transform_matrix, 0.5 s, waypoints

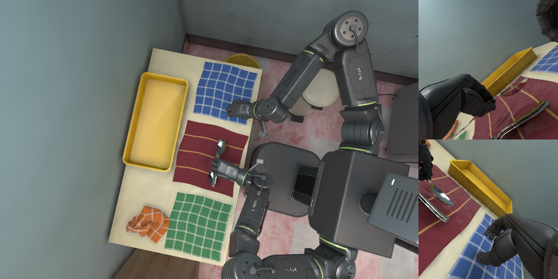R 455 -191 92, 0 0 -100, 100 0 0, 33, tips 12 16 105, 18 62 105, 3 62 105, -10 63 103, -23 65 92. L 486 0 84, 49 -11 -87, -86 9 -50, 0, tips 13 -35 104, 18 -44 105, 3 -43 105, -10 -38 102, -23 -40 92. Base. Camera 517 -6 995, 2 -7 -100, -97 -26 0
right matrix: 0.003 1.000 0.003 0.455 1.000 -0.003 0.002 -0.191 0.002 0.003 -1.000 0.092; gripper: 0.033; thumb: 0.012 0.016 0.105; index: 0.018 0.062 0.105; middle: 0.003 0.062 0.105; ring: -0.010 0.063 0.103; little: -0.023 0.065 0.092
left matrix: -0.131 -0.864 0.486 0.486 -0.990 0.087 -0.111 0.000 0.053 -0.496 -0.867 0.084; gripper: 0.000; thumb: 0.013 -0.035 0.104; index: 0.018 -0.044 0.105; middle: 0.003 -0.043 0.105; ring: -0.010 -0.038 0.102; little: -0.023 -0.040 0.092
base: 0.000 0.000 0.000

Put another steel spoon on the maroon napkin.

right matrix: 0.010 1.000 0.000 0.454 1.000 -0.010 0.009 -0.190 0.009 0.000 -1.000 0.092; ring: -0.010 0.063 0.102
left matrix: -0.142 -0.863 0.485 0.485 -0.988 0.097 -0.116 -0.015 0.053 -0.496 -0.867 0.044; thumb: 0.013 -0.039 0.103; index: 0.017 -0.041 0.105; middle: 0.003 -0.043 0.104
